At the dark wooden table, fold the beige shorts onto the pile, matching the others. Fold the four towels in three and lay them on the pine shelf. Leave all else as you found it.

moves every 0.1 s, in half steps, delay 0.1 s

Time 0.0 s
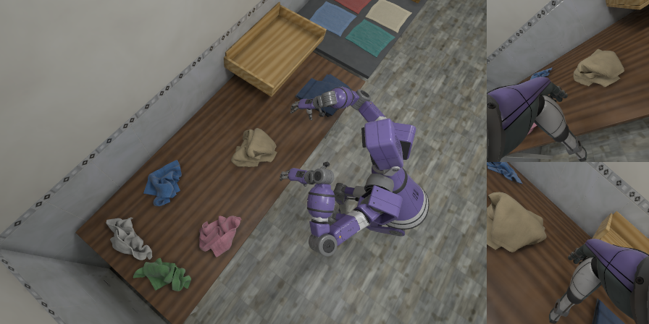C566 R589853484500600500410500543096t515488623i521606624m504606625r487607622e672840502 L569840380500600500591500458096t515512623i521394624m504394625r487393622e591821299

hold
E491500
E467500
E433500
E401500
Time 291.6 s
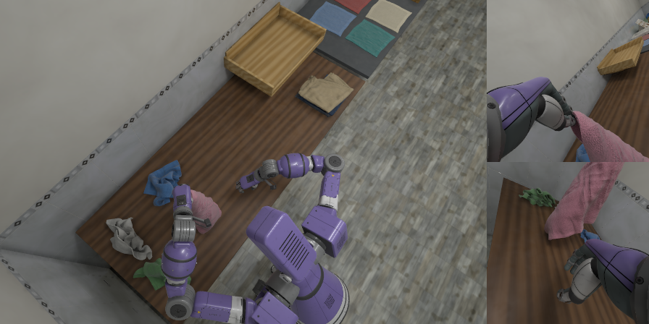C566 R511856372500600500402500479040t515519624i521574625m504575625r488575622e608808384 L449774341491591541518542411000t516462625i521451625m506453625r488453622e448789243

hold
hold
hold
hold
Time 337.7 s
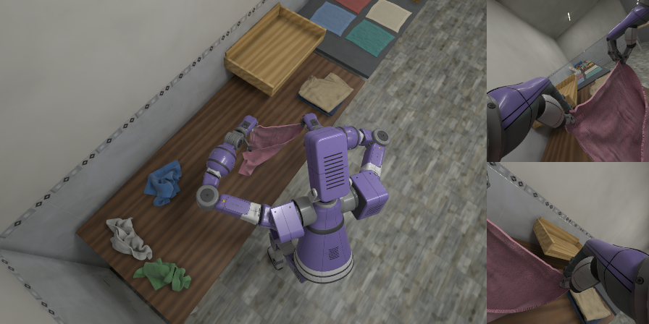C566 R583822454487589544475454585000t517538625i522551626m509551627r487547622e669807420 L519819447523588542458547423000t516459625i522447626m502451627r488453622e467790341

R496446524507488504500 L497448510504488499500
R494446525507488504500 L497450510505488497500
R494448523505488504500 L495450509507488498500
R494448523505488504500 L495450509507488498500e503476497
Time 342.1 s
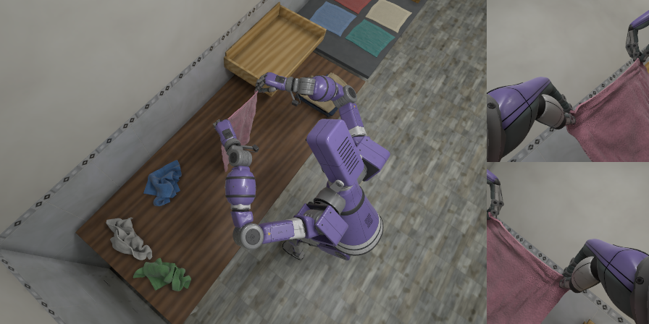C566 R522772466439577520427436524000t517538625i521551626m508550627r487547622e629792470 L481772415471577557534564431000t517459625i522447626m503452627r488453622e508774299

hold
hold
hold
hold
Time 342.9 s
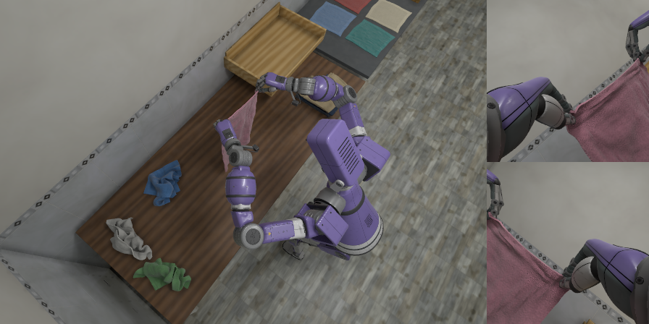C566 R522772466439577520427436524000t517538625i521551626m508550627r487547622e629792470 L481772415471577557534564431000t517459625i522447626m503452627r488453622e508773299

hold
hold
hold
hold
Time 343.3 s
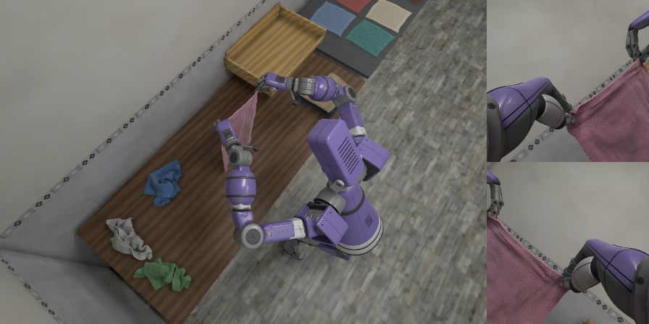C566 R522772466439577520427436524000t517538625i521551626m508550627r487547622e629792470 L481772415471577557534564431000t517459625i522447626m503452627r488453622e508773299

hold
hold
hold
hold
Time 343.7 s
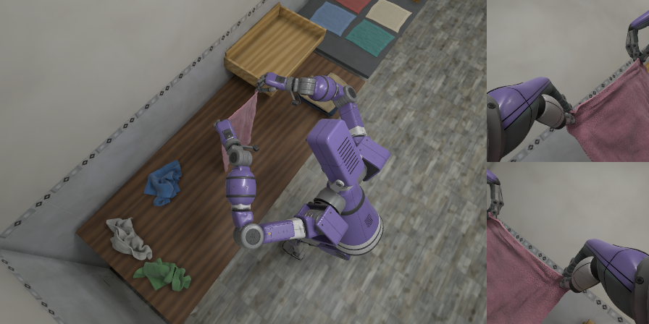C566 R522772466439577520427436524000t517538625i521551626m508550627r487547622e629792470 L481772415471577557534564431000t517459625i522447626m503452627r488453622e508774299

hold
hold
R486500511500500503500 L486500511503500500500
R470502523502498506500 L472502522505498503500
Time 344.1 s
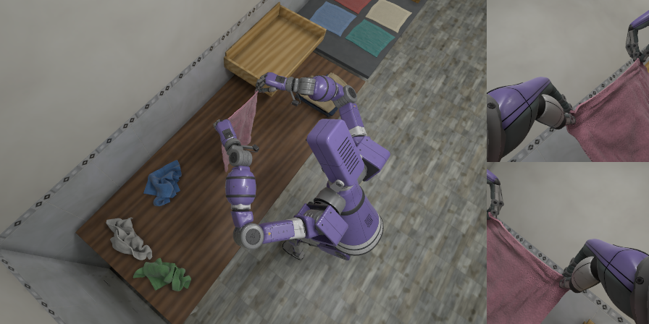C566 R521772467439576520428435524000t517538625i521551626m508550627r487547622e628792470 L480772416471576558534565432000t517459625i522447626m503452627r488453622e508774300

R464504528502498506500 L465504527505498503500
R467502529502498506500 L465502527505498503500
R467502526503500508500 L467500526508498504500
R467502526503500508500 L466502524508496504500
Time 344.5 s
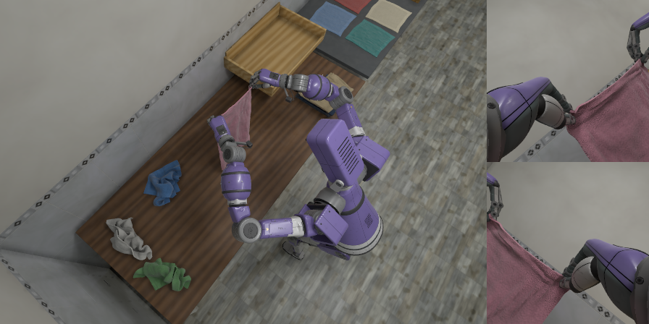C566 R514772473435574520430432522000t517538625i521551626m508550627r487547622e625794470 L473772421469573560533568435000t517459625i522447626m503452627r488453622e507775304

R467502526501498507500 L464502526507496502500
R467502529501498507500 L465502527505498503500e497500528
R467502529503500508500 L467502526507498505500e497502528
R467502526503500508500 L469502525508498504500m502511493e495508529
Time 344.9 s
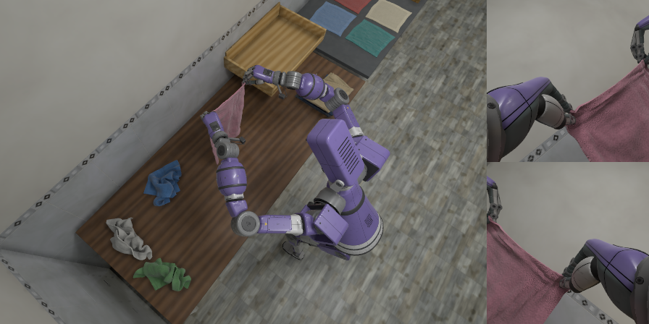C566 R506772479431570521433428520000t517538625i521551626m508550627r487547622e620796469 L466772427466570563532572438000t517459625i522447626m503452627r488453622e506776310

R467502526503498508500 L466504524507498502500
R465500527502498509500 L464500526505498503500
R468504528501500507500 L467504526505496503500m503510494
R468502528502500506500 L467502526508496504500
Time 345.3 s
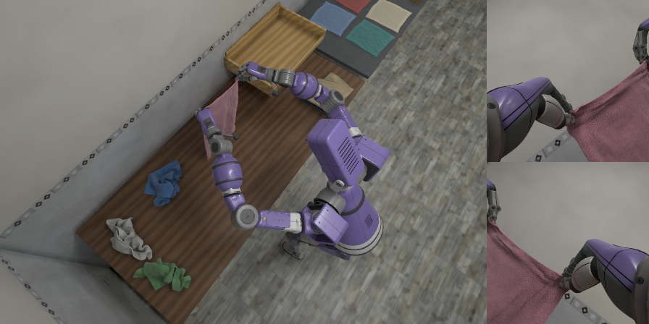C566 R499773485427566521437424519000t517538625i521551626m508550627r487547622e615797467 L458773433463566566532575442000t517459625i522447626m502453626r488453622e505777317

R468500528503498508500 L467500526508498504500
R469502525503498508500 L467502523505498503500
R487510510e493500498 L486510508
R506518495500500500500e512506506 L506518495
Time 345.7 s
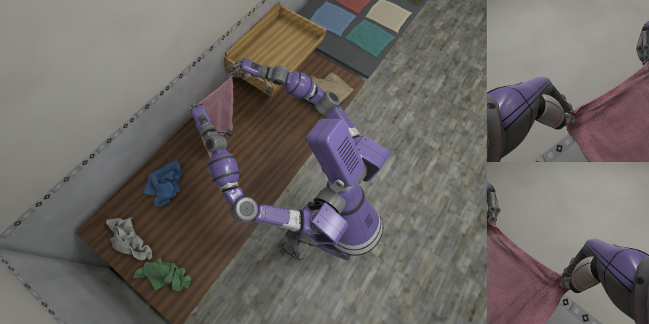C566 R492774490425562521440422517000t517538625i521551626m508550627r487547622e609796465 L451773438461562568531578446000t517459625i522447626m504452626r488453622e505779325

R517520486499500498500 L516520488500500500500
R517522486 L517522486499500498500
R514522489499500498500 L516522488
R514522489500500497500 L514522489497500500500
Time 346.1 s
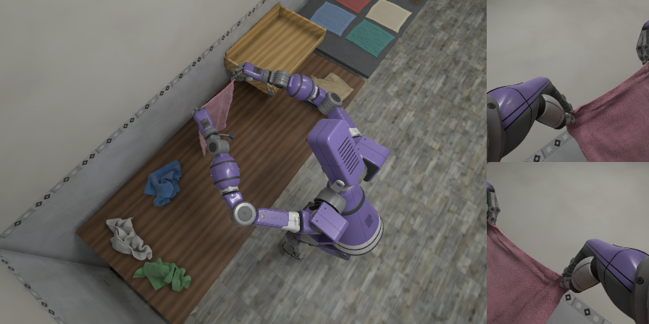C566 R495779487425563521440422517000t517538625i521551626m508550627r487547622e613800466 L455779435461563567531578446000t517459625i522447626m504452626r488453622e503785320

R516524488499500496500 L516522488496500498500
R517522486 L517522486
R522528483499500496500 L522530483496500498500
R527534479498500494500 L527536479493500495500
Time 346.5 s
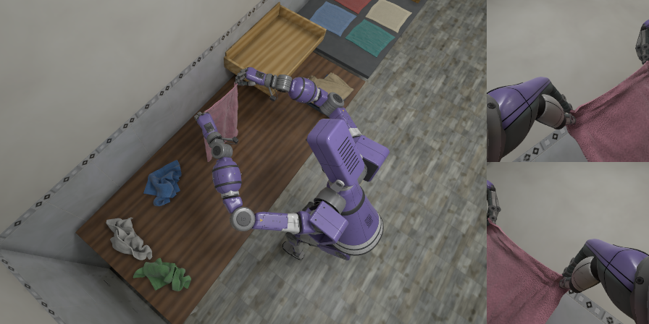C566 R499784484427565521438424518000t517538625i521551626m508550627r487547622e617804468 L459784432462565566532576444000t517459625i522447626m504452626r488453622e503788316

R530538477497500492500 L531536478493500495500e501506466
R530536477498500491500 L531536478492500496500e500506474
R530538477498498491500e531508507 L530538477492500496500e502510473
R528536478498498491500 L527536479493502495500
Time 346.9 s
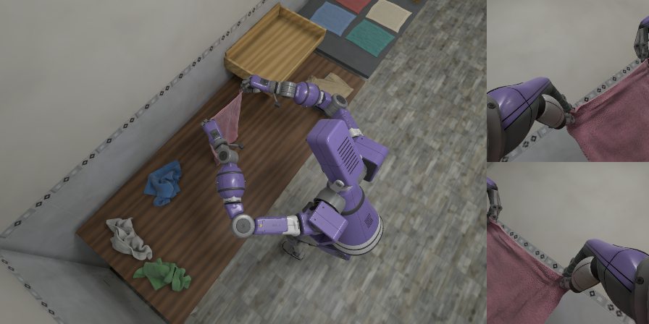C566 R505792480430569520434427519000t517538625i521551626m508550627r487547622e622807469 L465792428463569562535572440000t517459625i522447626m504452626r488453622e503790311

R517520486498500494500 L516520488
hold
hold
L500500500
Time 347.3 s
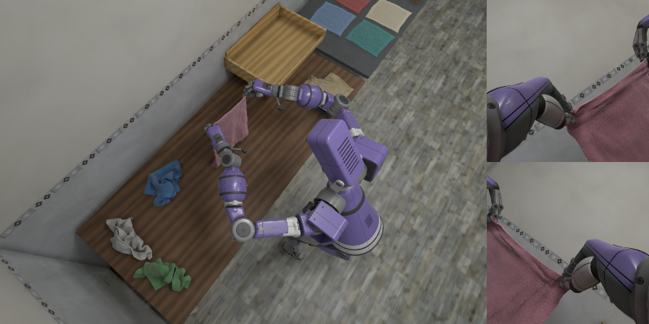C566 R508796477433571519431430520000t517538625i521551626m508550627r487547622e626808469 L468796425465571561535571439000t517459625i522447626m504452626r488453622e503792307

R500500500
hold
hold
R513516490500500497500 L513516490496498498500
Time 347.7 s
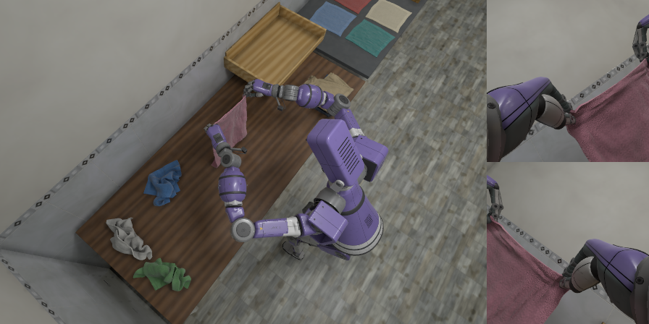C566 R508796477433571519431430520000t517538625i521551626m508550627r487547622e626808469 L468796425465571561535571439000t517459625i522447626m504452626r488453622e503792307

R525532480498500494500 L525532480492498496500
R531538475497500492500 L530538477492500496500
R530536477498500491500 L530538477492500496500
R528538478498500491500 L530538477493500495500
